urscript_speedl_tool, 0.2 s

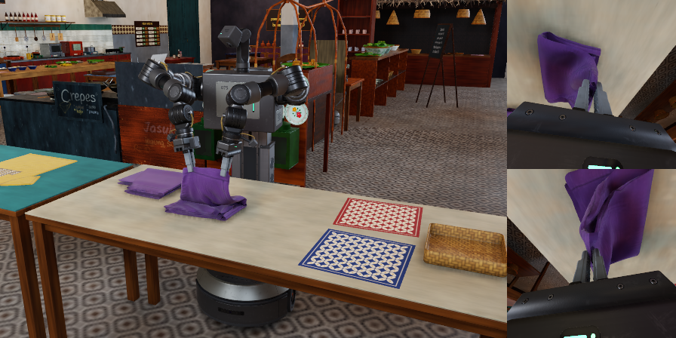R -236 514 1693, 18 96 -23, 44 13 89, 7. L -106 513 1637, -20 98 -5, -39 -13 -91, 10. Base. Camera 689, 0 29 96, 100 0 0

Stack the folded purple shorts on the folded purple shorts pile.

speedl(in_tool([0.023, -0.075, 0.106, 0.00, 0.00, 0.00]), a=5) # right
rq_move(241) # right
speedl(in_tool([0.016, 0.074, 0.101, 0.00, 0.00, 0.00]), a=5) # left
rq_move(243) # left
set_base([0.000, 0.000, 0.00])
